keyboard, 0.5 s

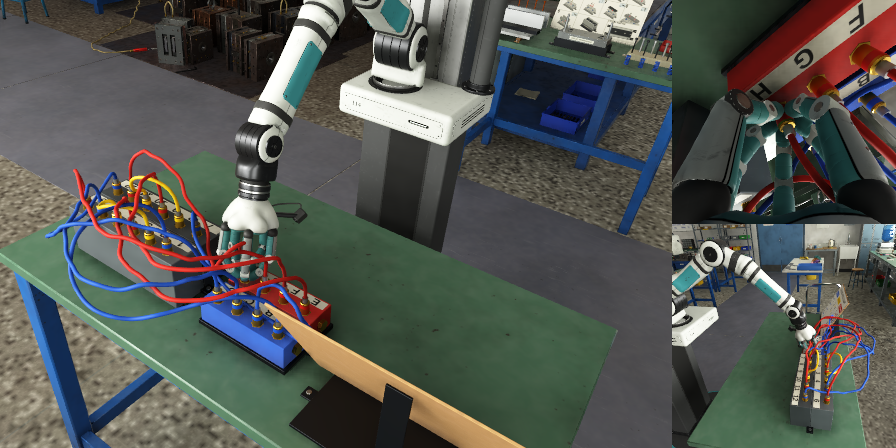R -131 720 858, -9 93 -35, -53 -34 -77, 12, tips 0 -15 143, 14 -4 146, 10 11 144, -8 10 144, -13 -2 145. Base. Camera 798, 4 57 82, 100 -6 0

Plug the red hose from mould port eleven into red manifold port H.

> r1 z23 thumb 0 -24 13 index 37 -12 22 middle 21 29 20 ring -20 28 20 little -38 -13 22
